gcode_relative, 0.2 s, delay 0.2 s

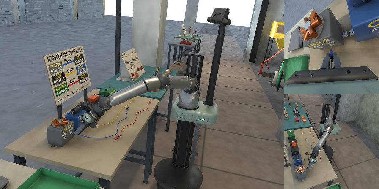R 707 -529 892, 42 -55 -72, -87 0 -50, 11. Camera 1723 100 1585, -90 -25 -36, -29 96 6

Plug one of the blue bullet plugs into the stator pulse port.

G91 G1 X-1.4 Y-3.1 Z0.0 A0.0 B0.0 C0.0 S0.0
